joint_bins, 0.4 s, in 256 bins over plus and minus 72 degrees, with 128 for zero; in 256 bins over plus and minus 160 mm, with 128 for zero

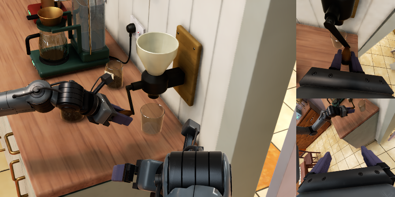R joints 91 71 -76 127 -59 32 -80, 389 -154 377, -2 71 -70, 87 -33 -36, 94. L joints 0 29 -10 110 -16 -51 -140, 572 278 122, 79 -4 -61, -5 -100 -1, 26. Torso joints 566. Camera 95 -636 1013, 41 67 -62, 87 -48 5

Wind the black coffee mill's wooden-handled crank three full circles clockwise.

128 128 128 128 128 128 128 255 127 137 147 120 104 142 140 65 128
